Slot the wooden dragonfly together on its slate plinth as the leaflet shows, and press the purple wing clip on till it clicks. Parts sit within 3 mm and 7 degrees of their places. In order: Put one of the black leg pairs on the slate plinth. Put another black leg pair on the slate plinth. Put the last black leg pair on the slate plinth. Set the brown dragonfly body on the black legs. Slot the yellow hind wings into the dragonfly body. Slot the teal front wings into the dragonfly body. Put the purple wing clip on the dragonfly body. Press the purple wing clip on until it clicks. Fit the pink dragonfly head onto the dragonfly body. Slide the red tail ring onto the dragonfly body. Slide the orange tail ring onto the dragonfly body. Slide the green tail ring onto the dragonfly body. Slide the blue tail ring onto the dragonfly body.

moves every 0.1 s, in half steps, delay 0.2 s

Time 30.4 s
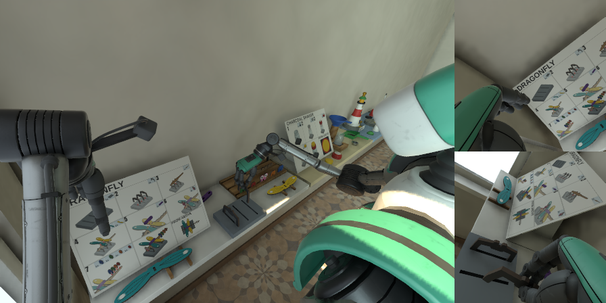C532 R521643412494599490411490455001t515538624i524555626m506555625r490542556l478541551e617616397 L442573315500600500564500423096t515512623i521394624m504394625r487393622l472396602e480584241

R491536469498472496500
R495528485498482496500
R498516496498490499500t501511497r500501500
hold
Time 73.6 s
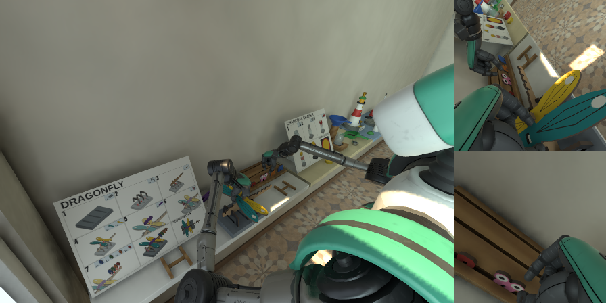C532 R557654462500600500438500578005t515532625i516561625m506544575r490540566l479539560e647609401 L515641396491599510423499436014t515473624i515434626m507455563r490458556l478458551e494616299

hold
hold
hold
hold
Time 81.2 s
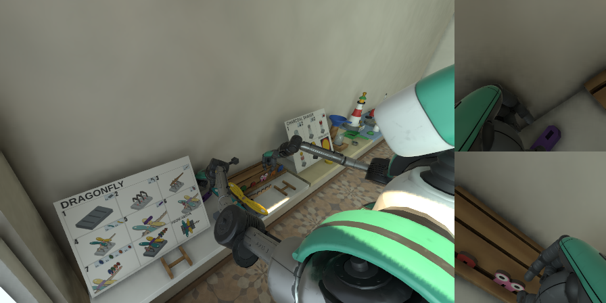C532 R557654461500600500438500578005t515532625i516561625m506544575r490540566l479539560e647609401 L482664432503600505567501426020t515477624i515428625m507456574r490460566l479461560e510604328

L499512495514472485500
L499512495513474487500i500500499
L500512496513476487500i500503500
L500516496508482491500
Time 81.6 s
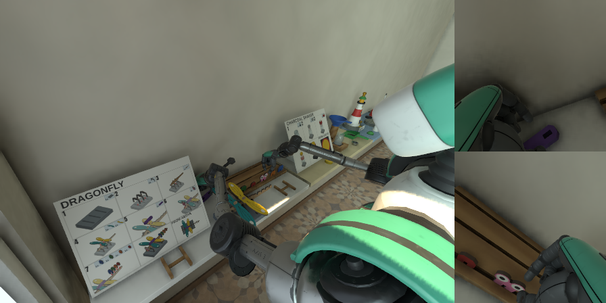C532 R557654462500600500438500578005t515532625i516561625m506544575r490540566l479539560e647610401 L481666431511598516580501440021t515477624i515426625m507456574r490460566l479461560e509607325

L501518498505490496500t500496500
L502520501t500495500i500505500
L501520498t500495500i500505500
Lt500495500i500506500
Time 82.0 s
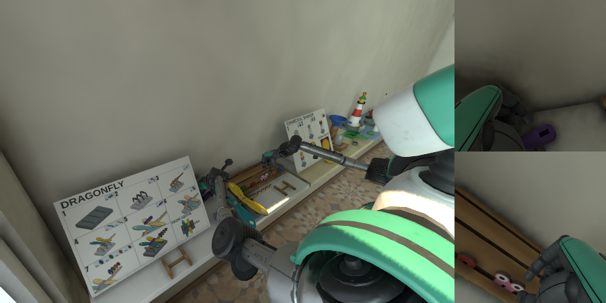C532 R557654462500600500438500578005t515532625i516561625m506544575r490540566l479539560e647609401 L481670431514597522585500448016t515474624i515429626m507456574r490460566l479461560e510609324

Lt500496500i500505500
Lt500496500i500506500
Lt500498500i500503500
L500496500t500494498i501507498m500500499r500500499l500500499
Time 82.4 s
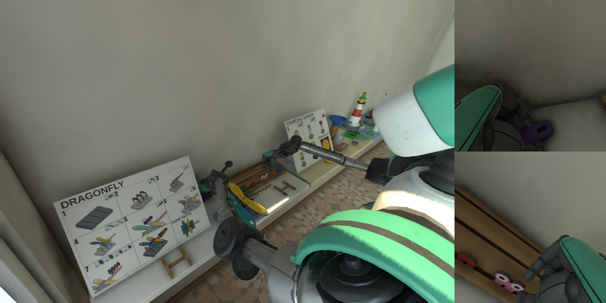C532 R557654461500600500438500578005t515532625i516561625m506544575r490540566l479539560e647609401 L482671431514597522585500448009t515470625i515435626m507456574r490460566l479461560e511609324

L500482500501502498500t501487496i502512496m500500497r500500497l500500497
L501462498501504498500t502482494i503517494
L505436496500508500500m500500497r500500497l501500497
L511418493500512500500m500500497r500500497l501499498
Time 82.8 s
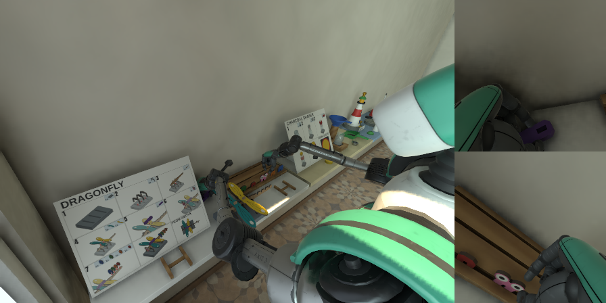C532 R557654462500600500438500578005t515532625i516561625m506544575r490540566l479539560e647610401 L482667431514597522585500447007t515469624i515437625m507456572r490460564l479461557e509610323

L518408485500514500500m500500497l501499498
L529408475498514499500m500500497r500500497l500500498e466498470
L545416464498516499500
L557428455498516499500m500500497r500500497l500500498
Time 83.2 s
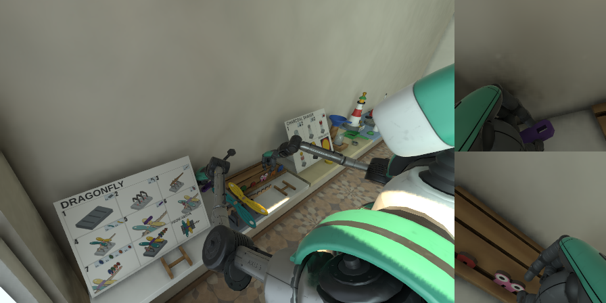C532 R557654462500600500438500578005t515532625i516561625m506544575r490540566l479539560e647609401 L484652429516597521580500440007t515468624i516437625m507456569r490460561l479460555e505610319

L567446447498516499500
L575462442498516499500m500500497r500499498l500499498
L579480438498516499500
L579492438499516497500m500499497r499499499e493524458
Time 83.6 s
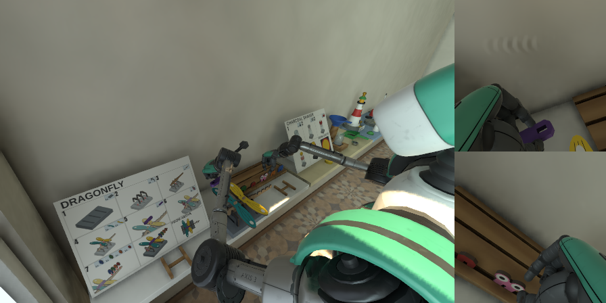C532 R557654461500600500438500578005t515532625i516561625m506544575r490540566l479539560e647609401 L499637418518597519572500431007t515468624i516437625m507456565r491460558l479460552e499614309

L576506441499516497500
L568516445497514498500r499499499l500499499
L552518461498512499500
L533518476498508499500
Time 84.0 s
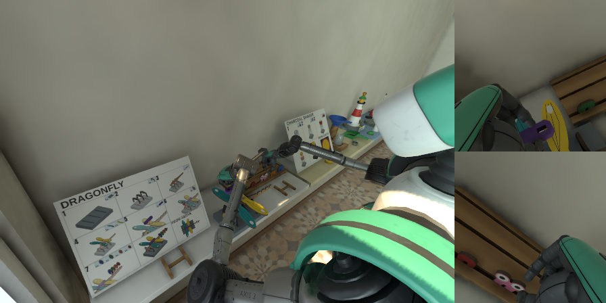C532 R557654461500600500438500578005t515532625i516561625m506544575r490540566l479539560e647610401 L514638405520597516565500424007t515468624i516437625m507455563r490459557l478459552e499619300

L516512489r500498499
L505504496
hold
hold
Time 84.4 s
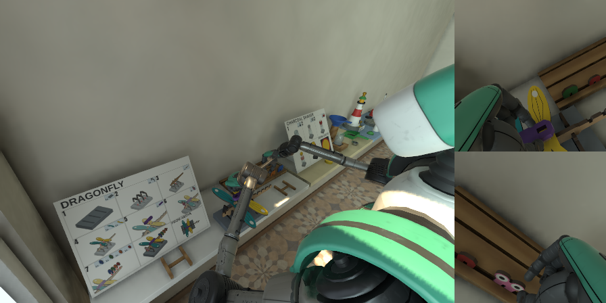C532 R557654462500600500438500578005t515532625i516561625m506544575r490540566l479539560e647610401 L519640402521597515562499421007t515468624i516437625m507455562r490457556l478458551e499621298

L499506497499500502500
L499512497500498504500
L498516496499496506500
L499514497500498504500
L498512499
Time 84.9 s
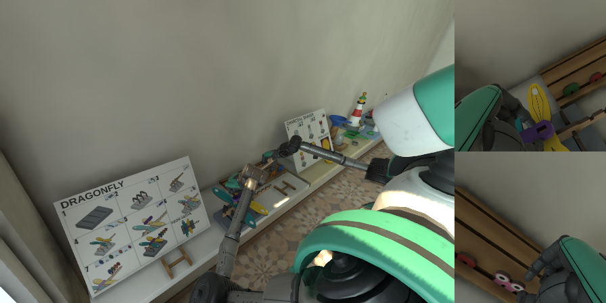C532 R557654461500600500438500578005t515532625i516561625m506544575r490540566l479539560e647610401 L519642402518597515563500422007t515468624i516437625m507455562r490457556l478458551e500621297

L500512500
L500512500
L500514500
hold
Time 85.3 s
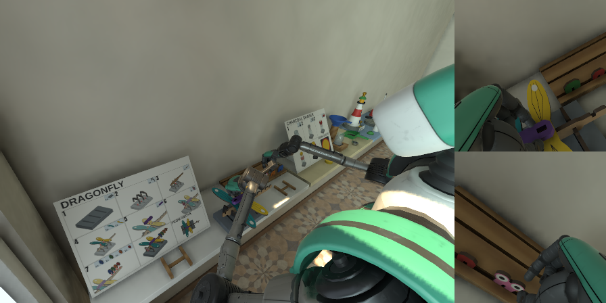C532 R557654461500600500438500578005t515532625i516561625m506544575r490540566l479539560e647610401 L518645402517597515563501422007t515468624i516437625m507455562r490457556l478458551e500622297

hold
L501500498499498502500
hold
L500500500500500500500
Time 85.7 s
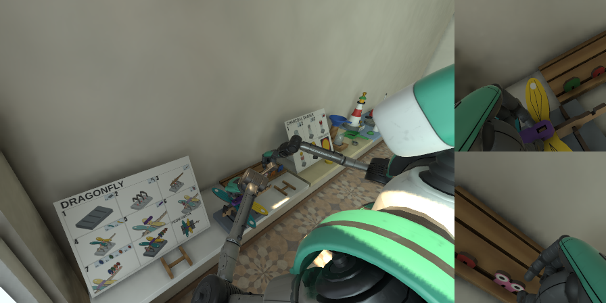C532 R557654461500600500438500578005t515532625i516561625m506544575r490540566l479539560e647610401 L518646401517597515563501423007t515468624i516437625m507455562r490457556l478458551e500622296

hold
hold
Lt502487496i502513496
Lt500496499i500504499
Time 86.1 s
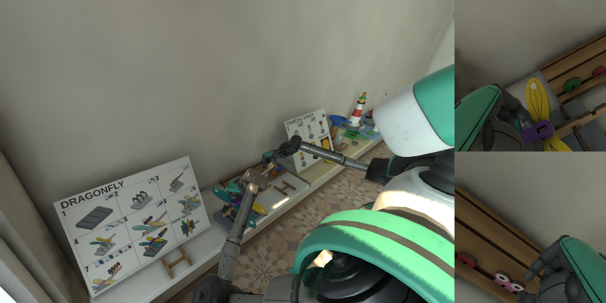C532 R557654461500600500438500578005t515532625i516561625m506544575r490540566l479539560e647610401 L518646402517597515563501423008t516469624i516437625m507455562r490457556l478458551e500622296

Lt500501500i500499500
Lt500501500i500499500
Lt500502500i500498500
Lt500502500i500498500
Lt500505500i500496500m500501502r500501501l500501501
Lm500501505r500501502
Lm499501506r500502506l501502505
Lm499500506r500501504l501501504
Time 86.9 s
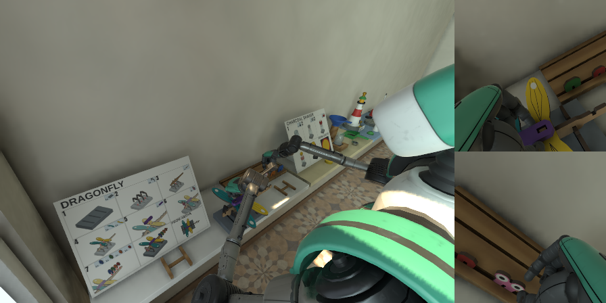C532 R557654462500600500438500578005t515532625i516561625m506544575r490540566l479539560e647610401 L518646401517597515563501423015t515473624i515432626m507455564r490457556l478459551e500622296

Lm499500506r500502506l501502504
Lm500500502r500501505l501502503
L500496500t500497500i500503500m500500504l500500504
L500484500500502500500t500491500i500509500
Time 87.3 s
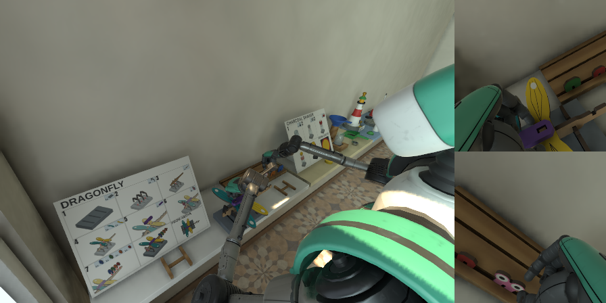C532 R557654462500600500438500578005t515532625i516561625m506544575r490540566l479539560e647610401 L518646401517597515563501423017t515475624i515430626m506456571r490460563l479461556e500622296

L500474500499504502500t500495500i500506500r500500501
L500478500500514504500t500494499i500507498m500500499r500500499l501500500
L500488500499526506500t499500500i500503500m500500501r500500501
L500494500499532506500t499497500i500504500
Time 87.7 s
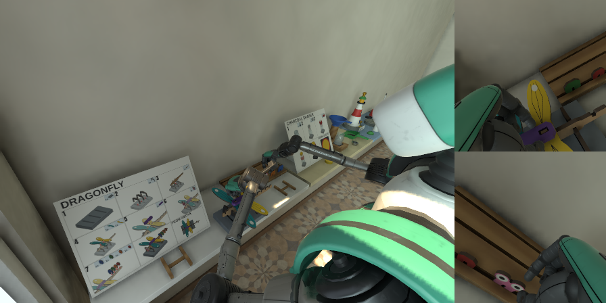C532 R557654462500600500438500578005t515532625i516561625m506544575r490540566l479539560e647610401 L518644401517598514562501422008t515469624i516437626m506456574r490460566l478461559e500622297

L498496499498536508500m500500501r500500501e475480494
L498496499499536509500t500496500i500503500
L498496499499536509500t501497499i501504499m500500499
L497498498498536508500t502491497i502510497m500500497r500500497l500500498
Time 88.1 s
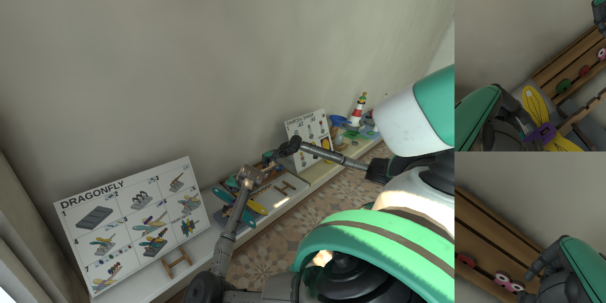C532 R557654462500600500438500578005t515532625i516561625m506544575r490540566l479539560e647609401 L518642401513599509541503409002t515466624i516442625m506456575r490460566l479461559e495617296

L497498498498536508500t500499500i500501500m500501500r500500499l500500501
L497498498498536508500t500495499i500504499m500500499r500500499l500500499
L497498498498536508500t500491497i501508496m500500497r500499498l500499498
L497500498498536508500t499502501i499496501m500500501r500500501l500500501
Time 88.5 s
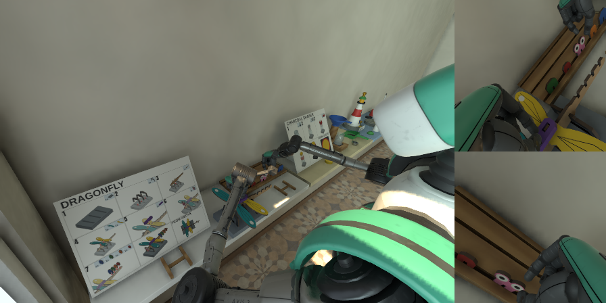C532 R557654461500600500438500578005t515532625i516561625m506544575r490540566l479539560e647609401 L517642401509600504516503401000t516462623i517447624m506457573r490460565l479461559e491614296

L498502499499536509500t500504502m500500502
L498504499499536506500i499495502l500500502
L498502499499532506500
L500504500499524506500
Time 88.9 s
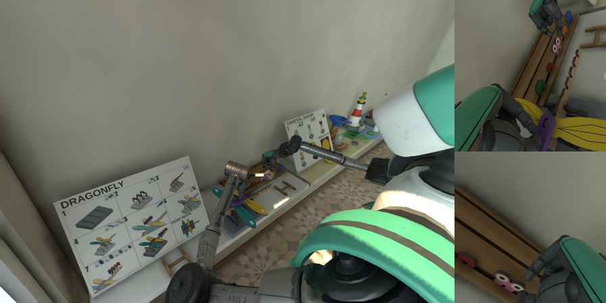C532 R557654461500600500438500578005t515532625i516561625m506544575r490540566l479539560e647609401 L517642401503600501489502401000t515463624i516444625m506457574r490460566l479461560e489611297

L500506500500514504500
L501510498
L501512498500502500500
L501516498
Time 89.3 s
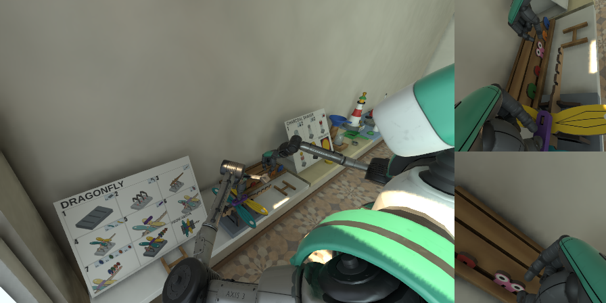C532 R557654462500600500438500578005t515532625i516561625m506544575r490540566l479539560e647609401 L516643401500600500474500404000t515464625i516443626m506456574r490460566l479461560e488610298

L501520498
L498526499
L498530499i500499500
L499530497
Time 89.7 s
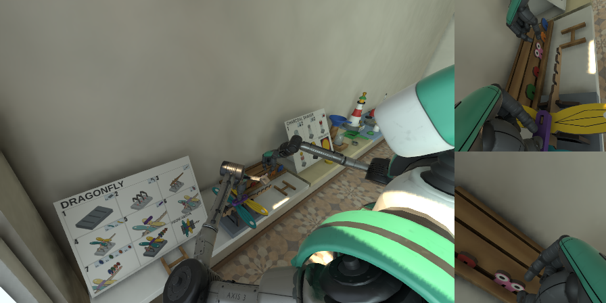C532 R557654461500600500438500578005t515532625i516561625m506544575r490540566l479539560e647609401 L517643401500600501473501404000t515464625i516443625m506456574r490460566l479461560e489610297

Lt499499499
L498520499
L497510498t499502499i499496500
L499496497t499504500i499494501
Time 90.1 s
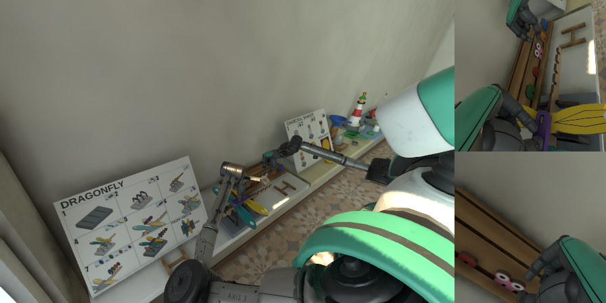C532 R557654461500600500438500578005t515532625i516561625m506544575r490540566l479539560e647609401 L517643401500600501473501404000t515464624i516443625m506456574r490460566l479461560e489610298

L499484497i499493501
L500472500
L501472498i500499500
L501482498t501500500i500502499
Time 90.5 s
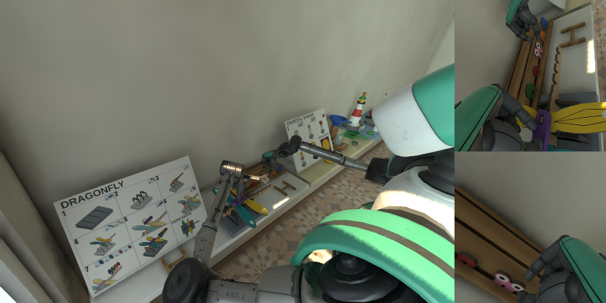C532 R557655462500600500438500578005t515532625i516561625m506544575r490540566l479539560e647609401 L516642401500600500473500404006t514468624i515437626m506456574r490460566l479461560e488609298

hold
Li500501500
hold
R500502500500498500500 L498498499
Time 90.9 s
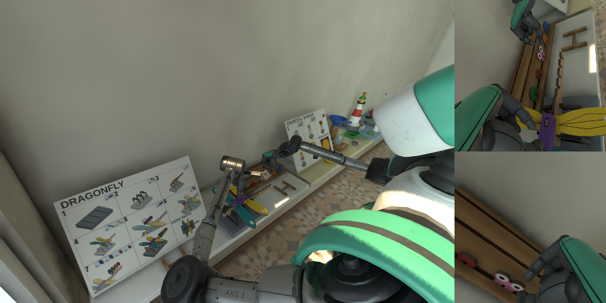C532 R557654462500600500438500578005t515532625i516561625m506544575r490540566l479539560e647609401 L516639400500600500473500404006t515468624i515439625m506456574r490460566l479461560e488609298

R496512507 L491484492500498500500
R493522512 L478470482500494500500
R492526509 L453464465500488500500
R497528505t500504500i500498500 L432466447498486499500e465478442
R497524501t500506500i500496500 L418474434498484499500
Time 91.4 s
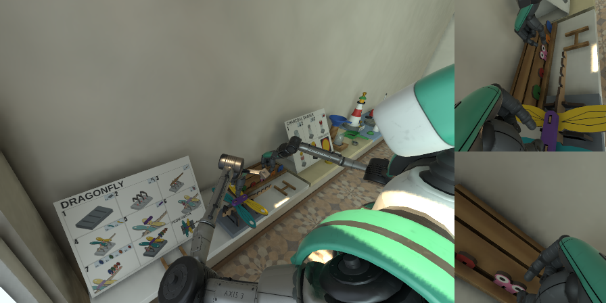C532 R556658463500600500437500578005t515532625i516561625m506544575r490540566l479539560e644610401 L513634398500600500476500403006t515468624i515438626m506456574r490460566l479461560e485607294

R500520500t500506500 L415478432500484500500
Rt500506500i501495500 L415484432500484500500
Rt500505500i501495500 L414488434498484499500
Rt500501500i500499500 L414492434498484499500
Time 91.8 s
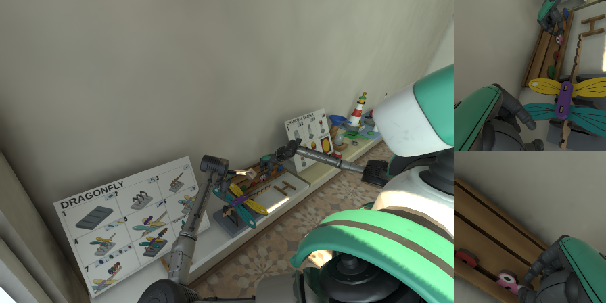C532 R555662463500600500437500578000t515538625i516558625m506544575r490540566l479539560e644612400 L496629384500600501488501401006t515468624i515438626m506456574r490460566l479461560e479602278

Rt500505498i500495498m500500499r500500499l500500499 L414492434498484499500
Rt501510496i501491496m500500497r500500497l500500497 L418494434498486499500
Rt501512495i502489496l501500497 L426496441500486500500
Rm500500497r500500497 L441498455499488502500
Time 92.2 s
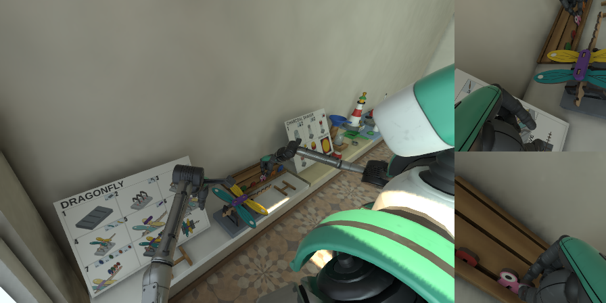C532 R555662464500600500437500578000t515539625i516556626m506544574r490540566l479539559e644612400 L478627370500600500499500400006t515468624i515438626m506456574r490460566l479461560e477596262

Rt501512496i502489496m500500497r500500497l501501497 L459496468499492502500
R500500500t501511496m500500497r500500497 L479498485
Rm500500497r500500497 L491498495
Rm500500497r500500497l500500498 L500500500
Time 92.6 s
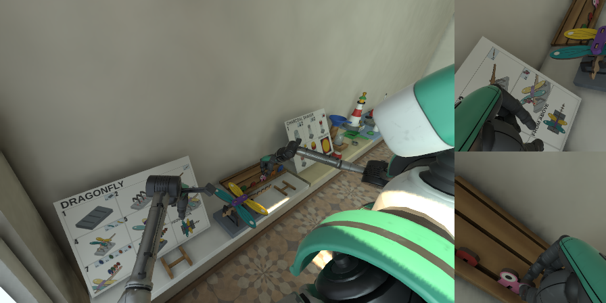C532 R555662464500600500437500578000t515540624i516556625m506544570r490540562l479540556e644612400 L467626361500600500507500400006t515468624i515438626m506456574r490460566l479461560e477592255

hold
R501496498m500500497r500501497l500500498
R501484498501498498500
R499468497501496498500m500500497l500501498e505484510
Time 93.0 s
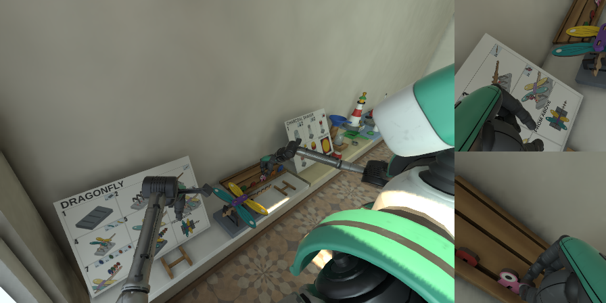C532 R555662463500600500437500578000t515540624i516556625m507544567r490540559l479540553e644612400 L467626361500600500506500400006t515468624i515438626m506456574r490460566l479461560e477592255

R492454490500486500500
R485446479499476502500m500501498r499501499l500501499
R473444463499468502500
R465446450502464501500
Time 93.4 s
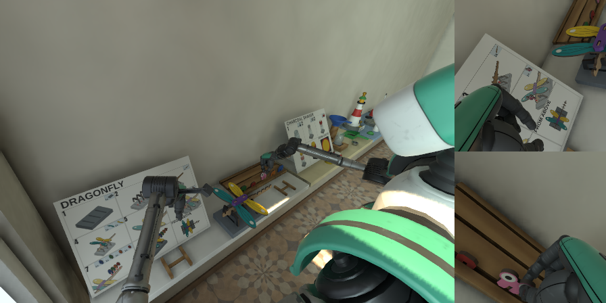C532 R554655462500600500432500573000t515540624i516556625m507544564r490541557l479541551e645608402 L467626361500600500506500400006t515468624i515438626m506456574r490460566l479461560e477592255

R458456442502464501500
R455460440502464501500
R452468436500462500500
R452470433499462502500
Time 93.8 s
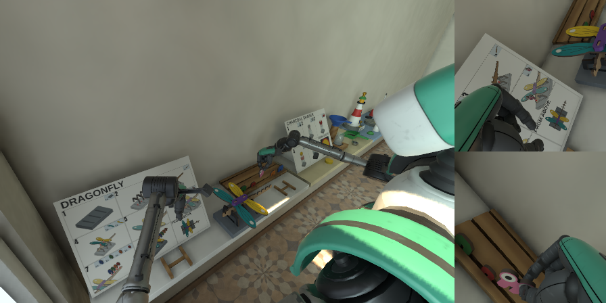C532 R548646453499600502417498556000t515540624i516556625m507545563r490542556l478541551e645607403 L467626361500600500506500400006t515468624i515438626m506456574r490460566l479461560e477592255

R452474433499464502500
R452476433501464503500
R452480433501464503500
R452482433500464500500
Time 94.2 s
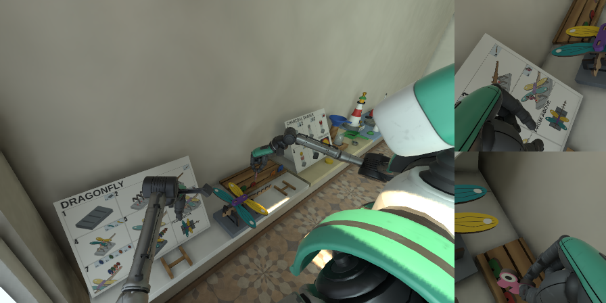C532 R536639438498600502404497529000t515540624i516556625m507545563r490542556l478541551e639607404 L467626361499600500506500400006t515468624i515438626m506456574r490460566l479461560e477592255

R452484433500462500500
R450486432501462503500
R450488432501464503500
R448490431502464501500
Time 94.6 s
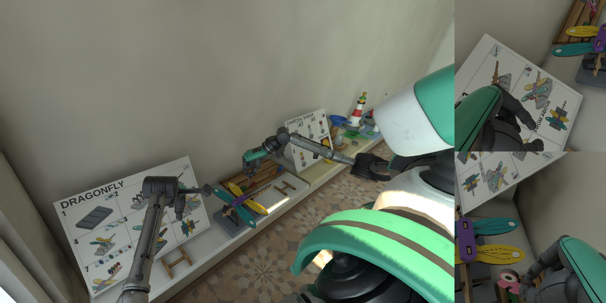C532 R526635423496600502400496502000t515540624i516556625m507545563r490542556l478541551e630608405 L467626361499600500506500400006t515468624i515438626m506456574r490460566l479461560e477592255

R448494431502464501500
R450498432499464502500
R450504432499464502500
R450508432501464503500
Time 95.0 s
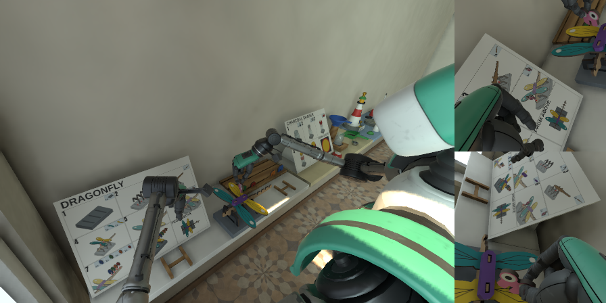C532 R515634409495600502403496476000t515540624i516556625m507545563r490542556l478541551e619608404 L467626361499600500506500400006t515468624i515438626m506456574r490460566l479461560e477592255

R455518435502464501500
R459526445502466501500
R472530462501474503500t502511497r500501499l500501500
R486528480501482503500
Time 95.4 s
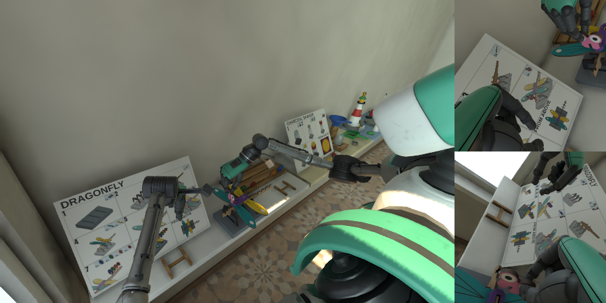C532 R505637395494600501413495451000t515540624i516556625m507545563r490542556l478541551e607609401 L467626361499600500506500400006t515468624i515438626m506456574r490460566l479461560e477592255

R497518493
hold
hold
hold
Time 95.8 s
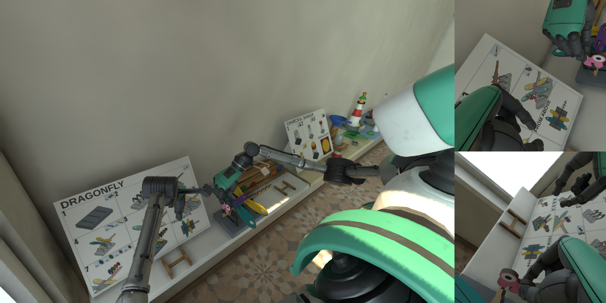C532 R502641391493600501419495442000t515540625i516556625m507545563r490543556l478542551e605610399 L467626361500600500506500400006t515468624i515438626m506456574r490460566l479461560e477592255

R496502502495498497500
R495504504489496495500
R495506504
R498506503497500498500
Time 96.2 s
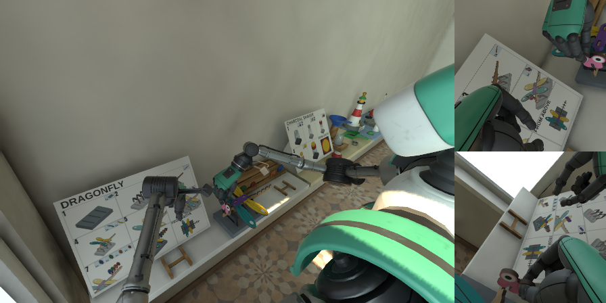C532 R502642391495600497420494441000t516540625i516556625m507545563r490543556l478542551e603609399 L467626361499600500506500400006t515468624i515438626m506456574r490460566l479461560e477592255

R500510500498500499500
R500512500
R500518500
R500520500
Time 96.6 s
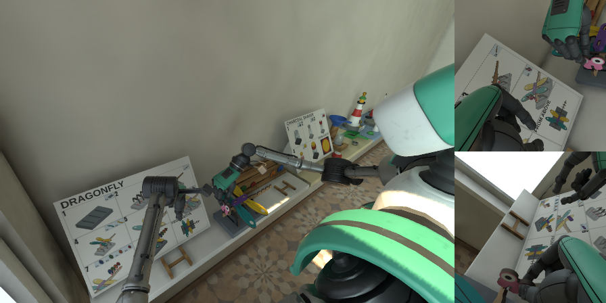C532 R501644391495600495420493441000t516540625i516556625m507545563r490543556l478542551e603609398 L467626361500600500506500400006t515468624i515438626m506456574r490460566l479461560e477592255

R501522498
R501520498
R500512500
R500504500
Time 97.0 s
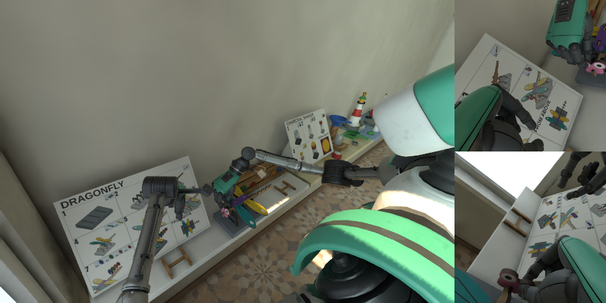C532 R501649391495600495420493441000t515540625i516556625m507545563r490543556l478542551e603611397 L467626361500600500506500400006t515468624i515438626m506456574r490460566l479461560e477592255

hold
hold
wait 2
Rt502508497i501492497
Rt500502499i500498499
